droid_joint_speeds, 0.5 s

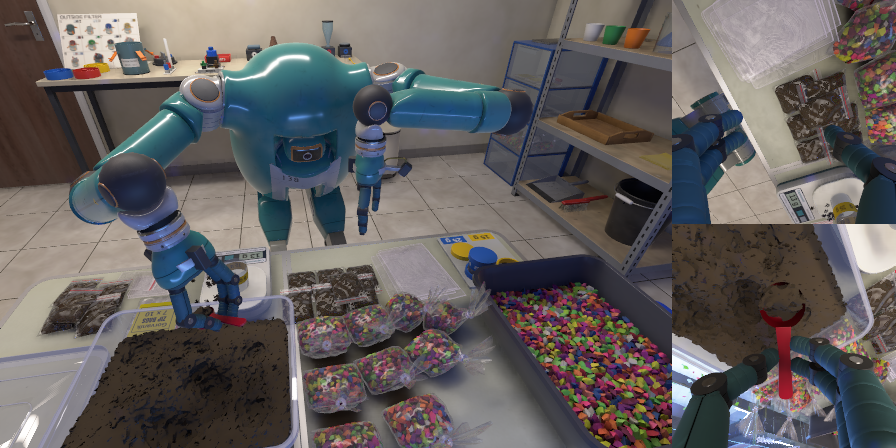R joints 86 57 -23 90 76 -100 -100, 617 -220 153, 15 27 -95, -77 63 5, 8, tips 0 -13 144, 12 13 147, -12 13 146. L joints 114 58 -63 126 -85 96 66, 409 85 159, 1 -1 -100, 89 -46 2, 78, tips 0 48 145, 12 -47 147, -12 -47 146. Torso joints 268. Base. Camera 1019 -131 576, -80 19 -56, 24 97 -1

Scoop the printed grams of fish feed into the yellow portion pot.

[-0.53, 0.19, 0.35, 1.05, 0.14, 0.14, 0.76, 1.00, 0.000, 0.000, 0.000, 0.000, 0.000, 0.000, 0.000, 0.000, 0.000, -0.40, 0.80, 0.08, 0.21, -0.06, -0.25, -1.05, 0.38, 0.000, 0.000, 0.000, 0.000, 0.000, 0.000, 0.000, 0.000, 0.000, 0.001, 0.000, 0.000, 0.000]
